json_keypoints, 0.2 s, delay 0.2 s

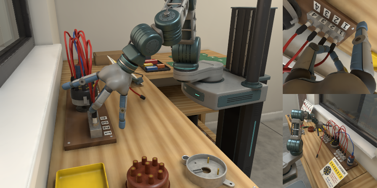R 660 264 979, 58 -23 -78, 39 92 1, 6, tips 0 -13 156, 106 0 152, 0 12 156, -106 0 152. Base. Camera 755 963 1283, -32 -88 -36, -94 34 -2
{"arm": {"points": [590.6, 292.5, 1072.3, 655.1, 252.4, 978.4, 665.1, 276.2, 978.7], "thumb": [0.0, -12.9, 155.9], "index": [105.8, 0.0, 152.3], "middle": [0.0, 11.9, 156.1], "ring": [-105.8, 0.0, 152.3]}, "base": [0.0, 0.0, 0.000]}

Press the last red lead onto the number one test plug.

{"arm": {"points": [591.6, 293.0, 1063.3, 656.1, 255.1, 968.9, 663.8, 273.6, 968.9], "thumb": [0.0, 15.9, 136.1], "index": [108.9, 0.0, 150.3], "middle": [0.0, -28.1, 122.1], "ring": [-108.9, 0.0, 150.3]}, "base": [0.1, 0.0, 0.000]}
